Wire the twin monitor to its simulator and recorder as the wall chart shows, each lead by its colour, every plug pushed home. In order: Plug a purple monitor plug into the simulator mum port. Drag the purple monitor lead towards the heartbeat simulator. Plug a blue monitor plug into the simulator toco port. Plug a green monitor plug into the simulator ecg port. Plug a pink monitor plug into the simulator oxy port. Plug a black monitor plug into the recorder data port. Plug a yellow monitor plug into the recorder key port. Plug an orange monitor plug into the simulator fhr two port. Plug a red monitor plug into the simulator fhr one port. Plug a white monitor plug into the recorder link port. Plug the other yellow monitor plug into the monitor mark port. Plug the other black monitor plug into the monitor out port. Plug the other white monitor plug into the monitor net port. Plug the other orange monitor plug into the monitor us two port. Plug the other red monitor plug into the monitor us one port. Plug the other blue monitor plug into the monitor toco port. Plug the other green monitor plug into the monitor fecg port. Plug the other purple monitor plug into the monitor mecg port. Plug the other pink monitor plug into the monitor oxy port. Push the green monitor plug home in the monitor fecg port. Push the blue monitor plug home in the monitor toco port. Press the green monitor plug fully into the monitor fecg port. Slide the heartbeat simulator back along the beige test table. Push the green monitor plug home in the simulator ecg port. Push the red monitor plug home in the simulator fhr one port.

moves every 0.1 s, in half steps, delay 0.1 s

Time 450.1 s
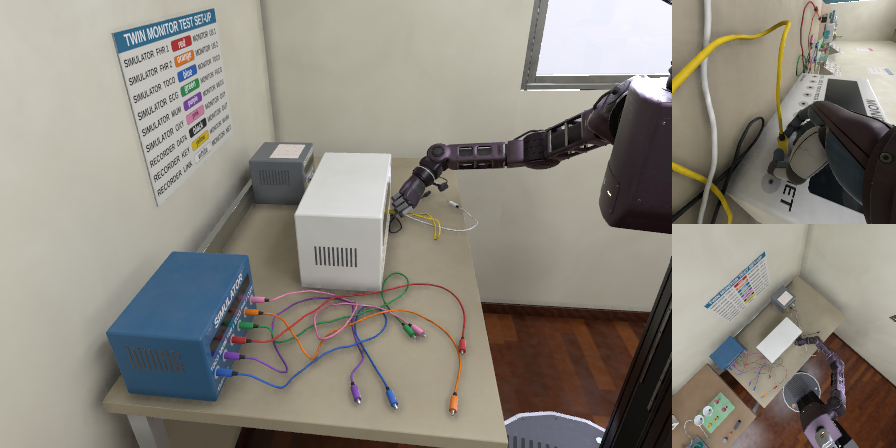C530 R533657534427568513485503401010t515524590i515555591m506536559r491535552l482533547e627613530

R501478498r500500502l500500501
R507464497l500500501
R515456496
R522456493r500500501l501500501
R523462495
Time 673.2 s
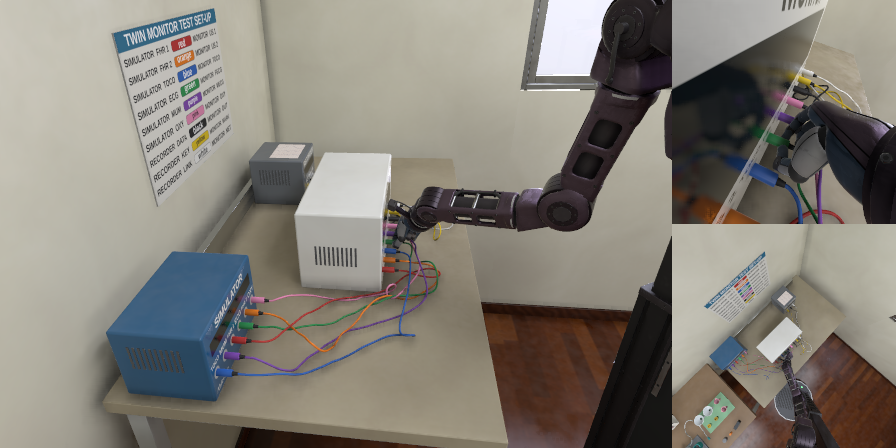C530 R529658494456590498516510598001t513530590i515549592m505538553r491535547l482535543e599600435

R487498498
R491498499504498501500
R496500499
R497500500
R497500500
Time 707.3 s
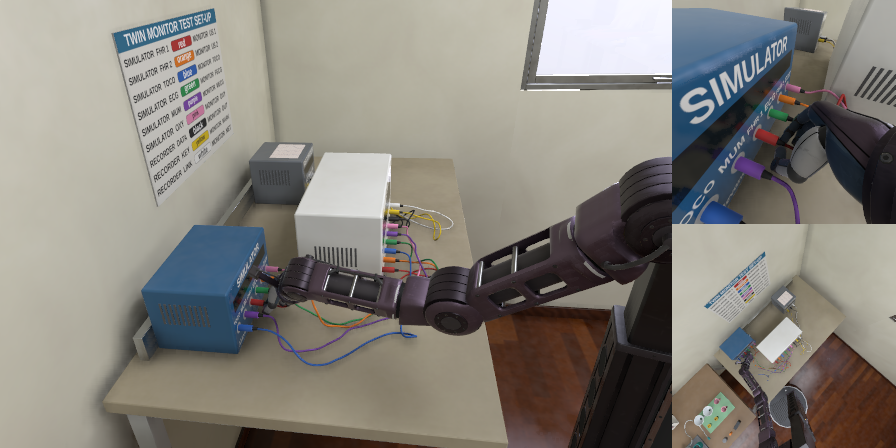C530 R456659438445584502513506599001t514527591i516544592m506537562r492534555l482533550e542620391

R502498497t502515493i503489492m500500497r500500497l500500498
R501496498l501500498
R501494498t501509496i501492495m500500497l501501498
R498492499m500500497r500500498l501501498
R498492499t500506498i501494497r500500498
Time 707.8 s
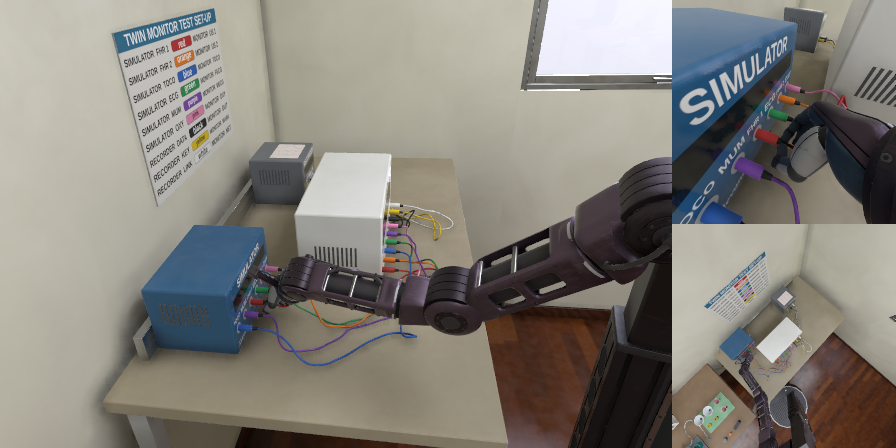C530 R456659438445584502513506599000t515531589i516543591m506537559r492534553l482534547e542619391

R497492498493500503500m500500497r500500498l500500498
R494494498489500502500t501508496i502492495r500500498l500500498
R494496498504498501500t502511495i502489494m500500498r500500498
R492494497521498498500t503512494i503488492m500500498r500500498l500500498
R492494497507500500500t503513493i503487491m500500498r500501498
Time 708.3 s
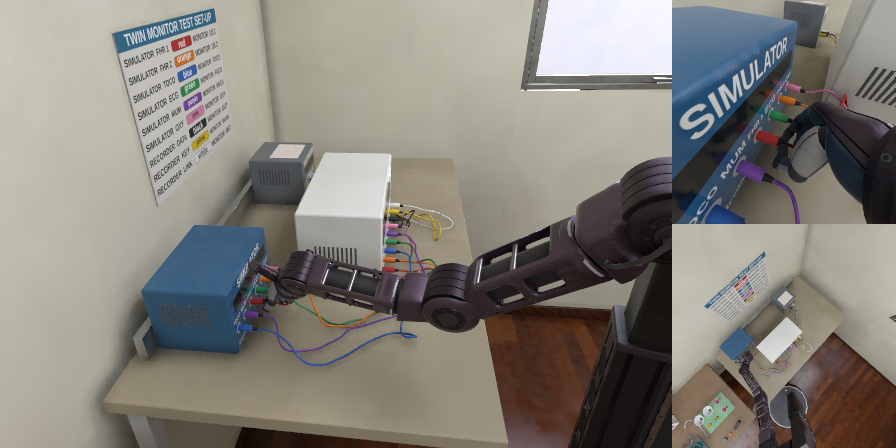C530 R456659439445584502513506599000t514531589i516543591m506537555r492534549l482534544e542619391

R491494496485500504500t503515492i504485490m500500498l500501499
R490494497496500502500i504485489m500501498
R490494497517498497500r499501499
R488494496513498499500t503515492
R488492496496500502500r500501499
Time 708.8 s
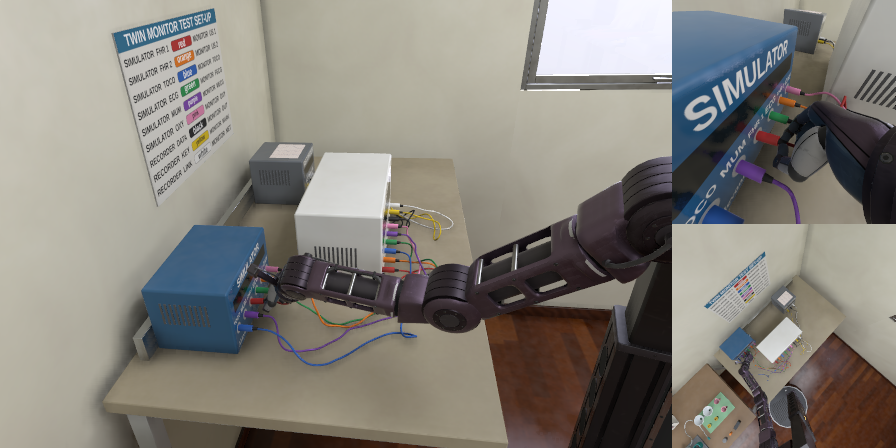C530 R456659439446584506513502599000t514532589i516543591m506538552r492535547l482535543e541619391

R492492497
R495494497496498502500
R498494496
R501496496
hold
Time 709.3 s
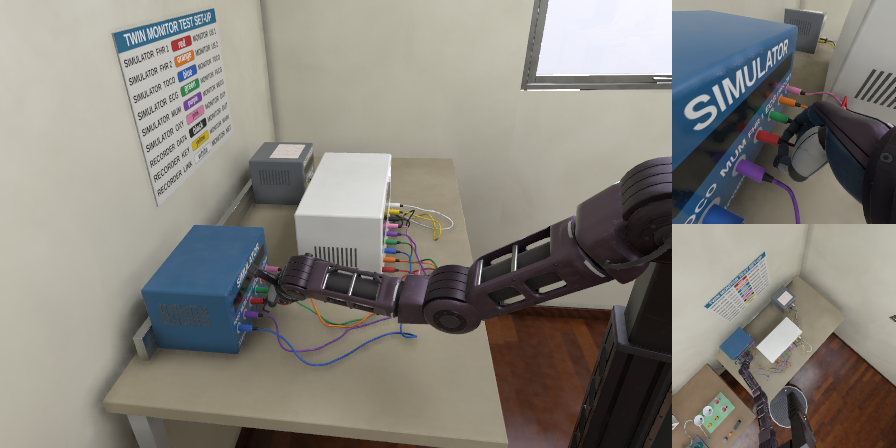C530 R456659439445584502513506599000t514532589i516543591m506538552r492536547l482535543e542619391

hold
R501494496i503485490
Rt502510495i502490493m500499502r500500501l500500501
R501496496t501501499i500501498m500499505r500499505l501498503
R501494496t501495501i499508500m500499508r500497505l501498506
R501486496t501494501i499509500m499501506r500499506
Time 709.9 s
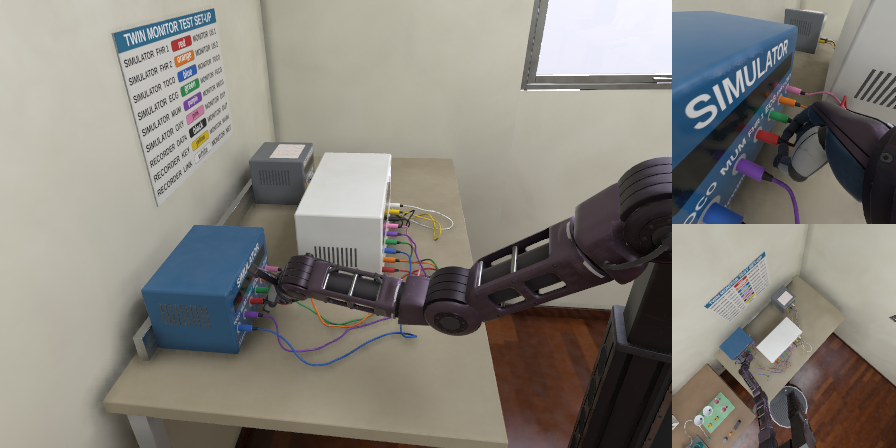C530 R456658438445584502513506599000t514532589i516546591m506537556r492535550l482534545e542620391

R505474496t501494502i499507501m499500502
R523464495t500497501i499503501m500500502r500501503
R545460492l500500501
R556464491t500501500i500499500e544530507
R553472491m500500501
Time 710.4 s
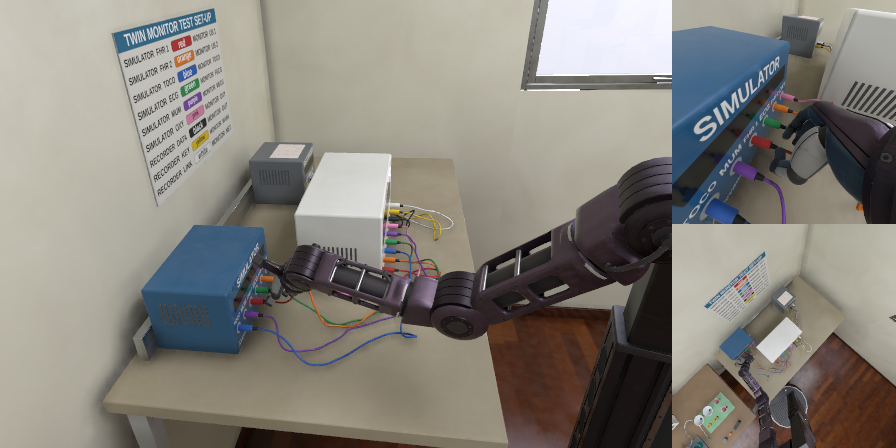C530 R462651437445584502513506599007t515526591i515554592m505537561r492534555l483533550e549625391

R533486494m500500501
R512496496
hold
hold
hold
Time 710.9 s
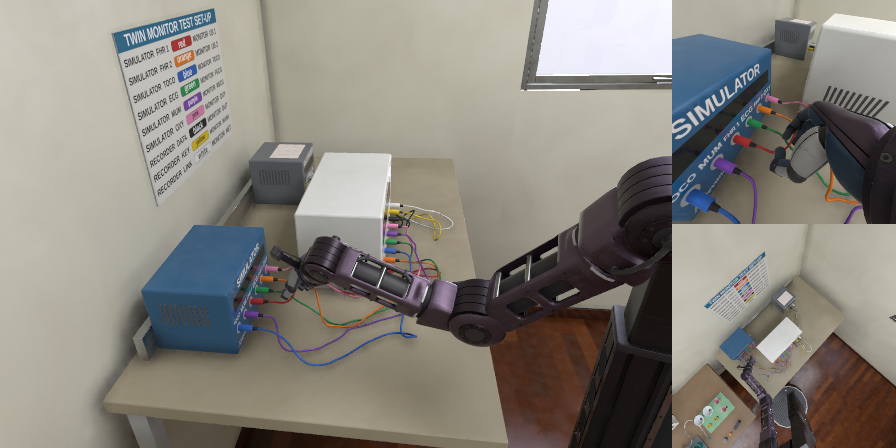C530 R467648437445584502513506599006t515527591i515553592m505537562r492534555l482533550e552627392

hold
R502494497
R502486497e497486500
R501474498e497472500
R501462498e497458500
R501452498e497454500
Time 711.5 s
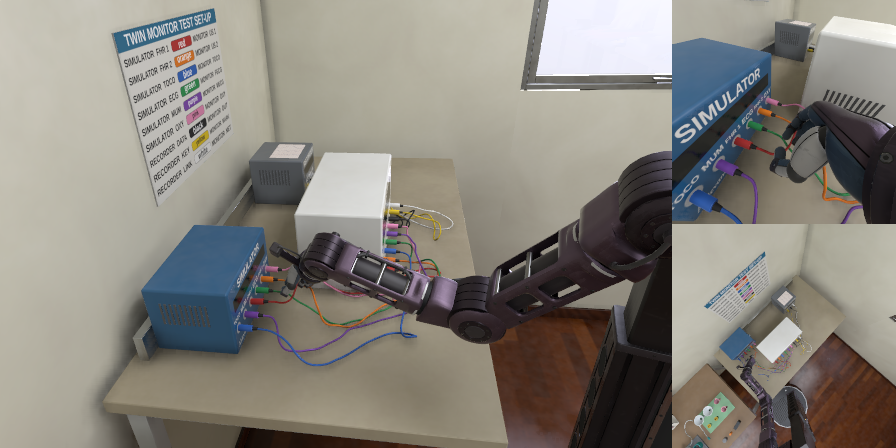C530 R467645437445584502513506599006t515527591i515553592m505537562r492534555l482533550e552622392

R501442498e496452502
R501446498e496454502
R501452498e497454500
R502456497e497454500
R502456497e497454500
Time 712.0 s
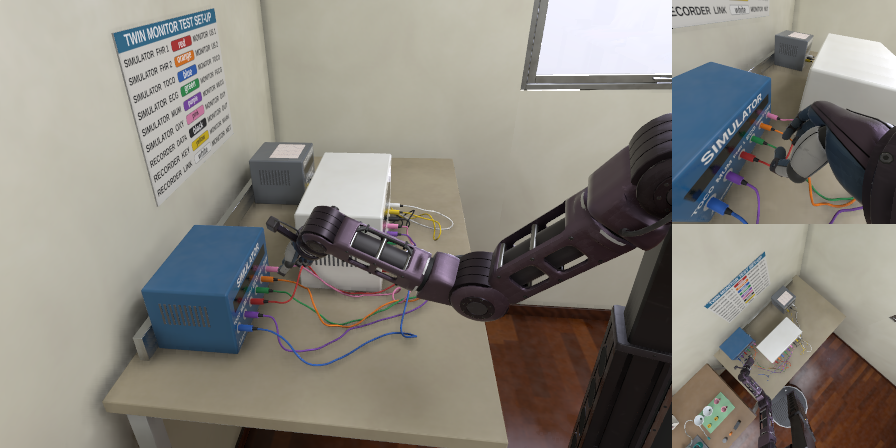C530 R467631437445584502513506599006t515527591i515553592m505537562r492534555l482533550e552610392

R502456497e497454500
R501452498e497454500
R501454498e497454500
R501454498e497454500
R502456497e497454500
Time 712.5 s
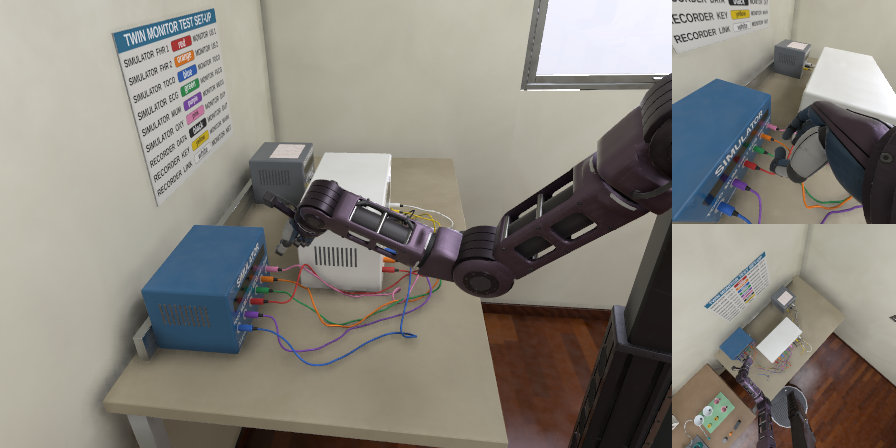C530 R467620437445584502513506599006t515527591i515553592m505537562r492534555l482533550e552599392

R502456497e497454500
R502456497e497454500
R501460498e497454500
R500470497e498460499
R501484496e498476499
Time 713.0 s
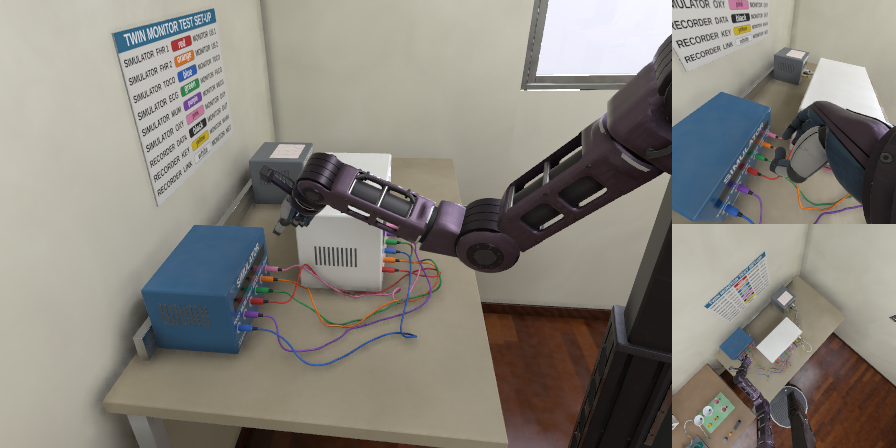C530 R467609437445584502513506599006t515527591i515553592m505537562r492534555l482533550e552587392

R502494497
hold
hold
hold
Re493500493
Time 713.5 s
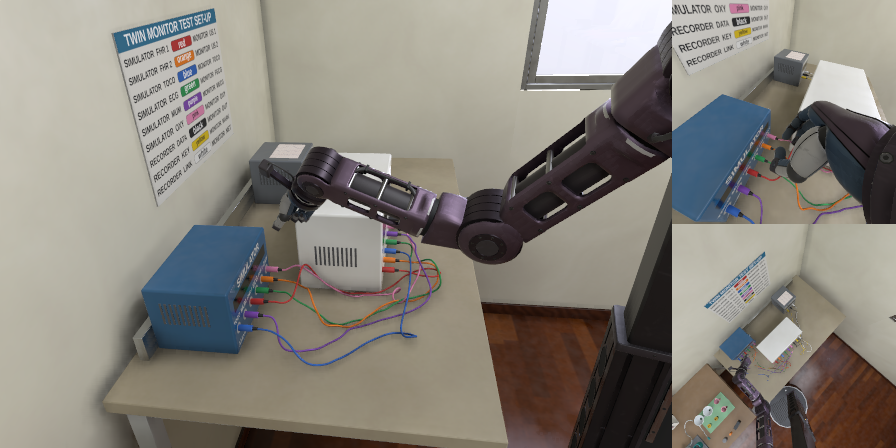C530 R467608437445584502513506599006t515527591i515553592m505537562r492534555l482533550e553587392

R500496497e482504467
Re470506442
Re464502430
Re461496431
Re459488434
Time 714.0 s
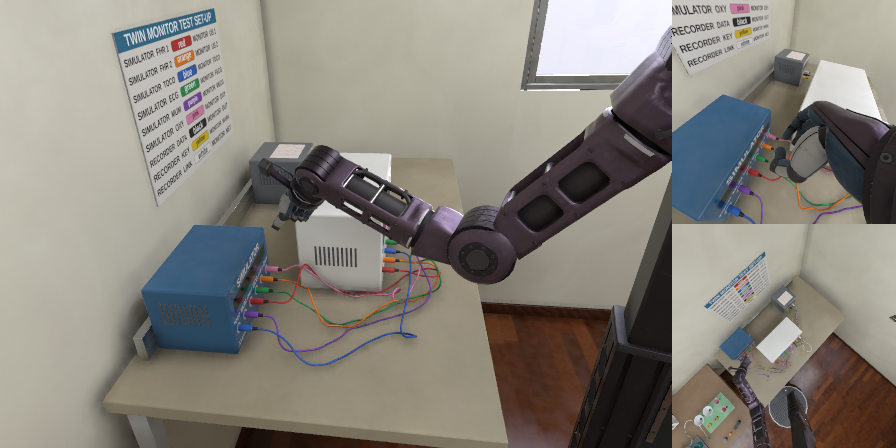C530 R467608437445584501512506599006t515527591i515553592m505537562r492534555l482533550e546587378

Re457480436
Re455472439
Rt500498500i500501500e454466443
R514502498502502501500t498487500i498513499e472478453
R532510496502504504500t498482501i498518500
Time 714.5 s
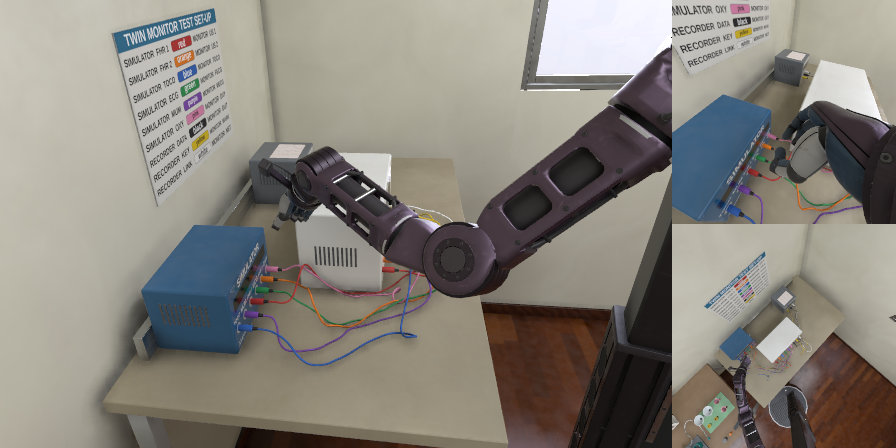C530 R468608436445583502512506599011t514523591i514556592m505537562r492534555l482533550e536582363

R552516495504504508500
R570522495506506512500i499507501
R588530494508506513500t500497500
R603538492508508516500
R612540491508508516500
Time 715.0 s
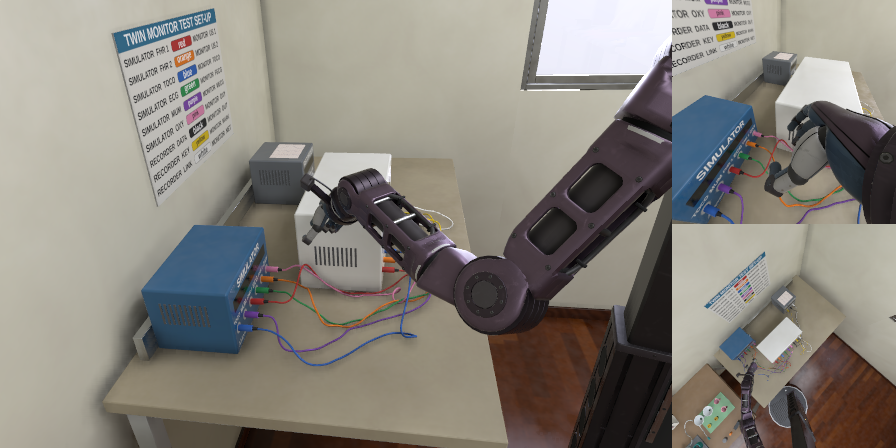C530 R487615436437577509517503599033t513508592i512571593m505537562r492534555l482533550e550592354

R618542493509508519500
R622544498510510517500
R621544505510510517500
R616544516511512513500
R613544531509514509500e562510495
